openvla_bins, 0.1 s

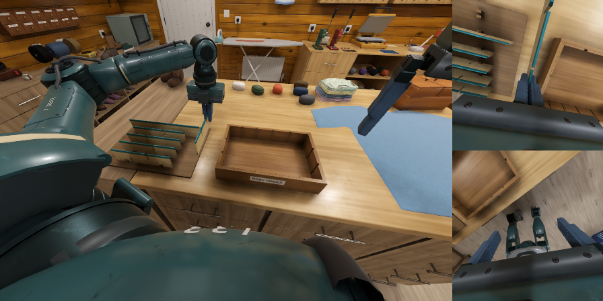R 250 -13 191, 0 70 72, 85 38 -36, 110. L -65 -120 547, -2 69 72, 99 13 -9, 3. Base. Head 32 46. Camera 458, 0 -70 -72

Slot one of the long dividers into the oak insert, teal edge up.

128 128 128 128 128 128 255 138 133 123 128 143 144 0 128 128 128 128 128
